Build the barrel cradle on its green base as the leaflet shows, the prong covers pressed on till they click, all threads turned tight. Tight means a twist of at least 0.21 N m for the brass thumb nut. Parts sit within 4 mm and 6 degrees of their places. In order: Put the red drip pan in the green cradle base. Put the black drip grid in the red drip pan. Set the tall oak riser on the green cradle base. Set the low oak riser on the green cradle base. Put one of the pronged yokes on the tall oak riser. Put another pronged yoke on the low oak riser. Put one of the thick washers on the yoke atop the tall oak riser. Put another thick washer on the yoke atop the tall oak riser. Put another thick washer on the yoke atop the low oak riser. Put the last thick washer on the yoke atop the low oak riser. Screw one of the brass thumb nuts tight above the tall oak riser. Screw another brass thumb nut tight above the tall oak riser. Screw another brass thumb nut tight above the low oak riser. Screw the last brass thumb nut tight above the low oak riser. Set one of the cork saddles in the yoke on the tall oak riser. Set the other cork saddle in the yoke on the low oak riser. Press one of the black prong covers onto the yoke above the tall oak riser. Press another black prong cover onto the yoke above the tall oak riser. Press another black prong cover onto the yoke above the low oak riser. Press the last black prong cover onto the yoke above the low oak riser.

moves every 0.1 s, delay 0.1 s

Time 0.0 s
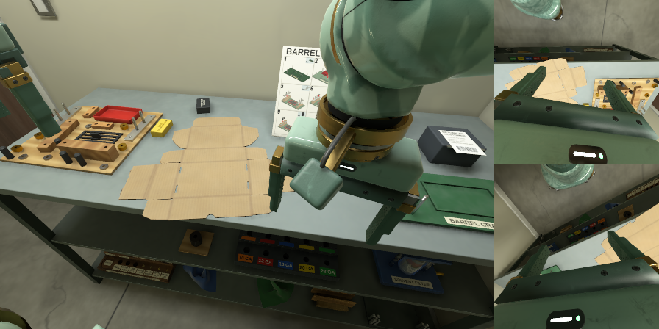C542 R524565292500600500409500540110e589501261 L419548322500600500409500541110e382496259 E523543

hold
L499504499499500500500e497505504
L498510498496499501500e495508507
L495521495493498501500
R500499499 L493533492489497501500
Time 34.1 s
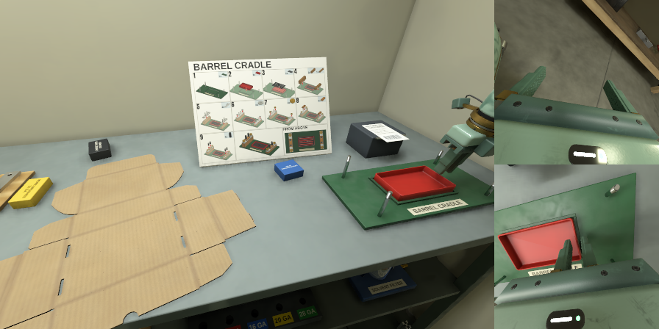C534 R624580367494598518597502523018e622535285 L431716144529551419418470451110e418616185 E486534

R468460497497488498500
R451476496495481498500
R438489494494476497500
R432497494494473496500e483487513
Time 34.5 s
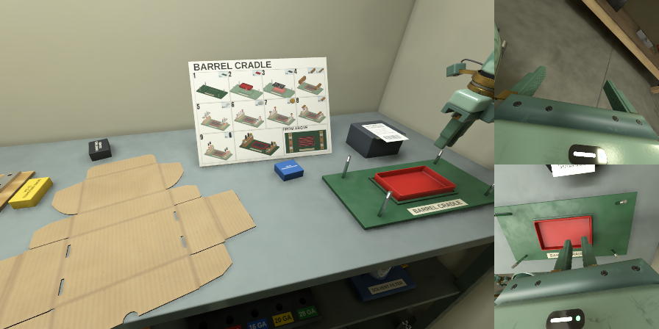C534 R608566366493599512590501543018e617528290 L431716144529551419418470451110e418616185 E486534

R431500494494473496500
R435500494495475496500
R444500495496478496500
R460500496497484498500
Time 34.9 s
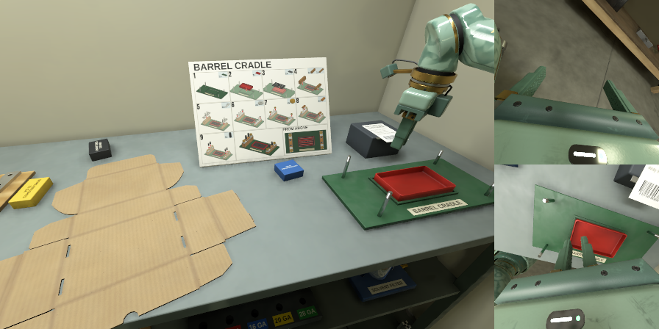C534 R581566363498600503568499573018e608523297 L431716144530551419418470451110e419616185 E486534

R476500497498490499500
R489500499
hold
R500500500500500500500
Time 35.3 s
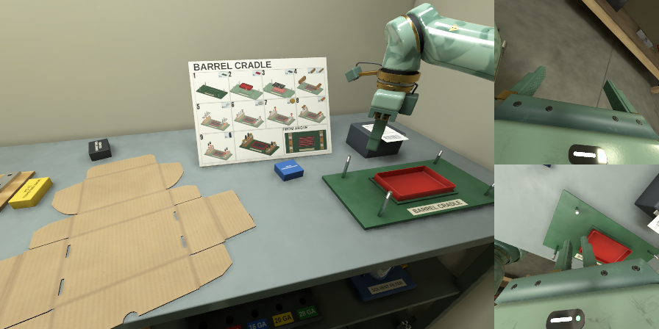C534 R571566362500600500558500581018e605522299 L431716144529551419418470451110e418616185 E486534

hold
hold
B501505505
B503512515
B505522526
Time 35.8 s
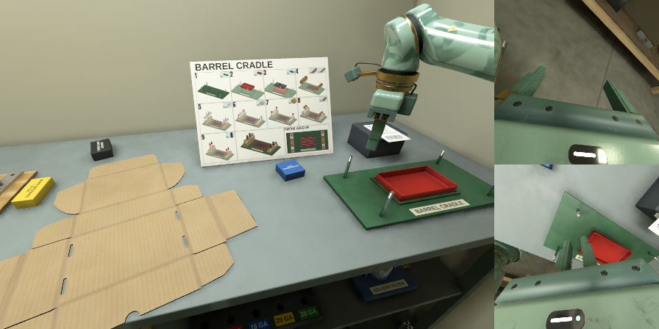C534 R571566363499600500558500581018e604522299 L430716144529551419418469451110e418616185 E486534

B506531537
B508539546
B509546555
B510552563
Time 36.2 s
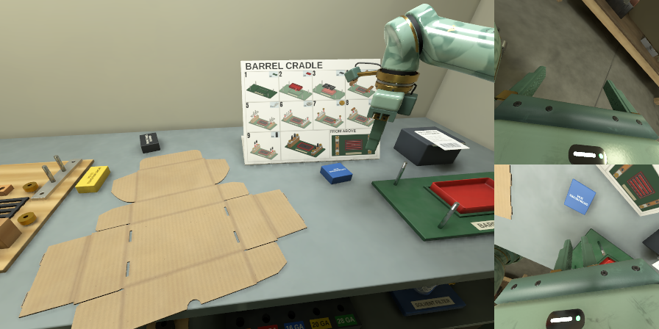C534 R571566363500600500558500581018e604522299 L430716144529551419418469451110e418616185 E486534

B510558570
B510562574
B511566578
B512568581
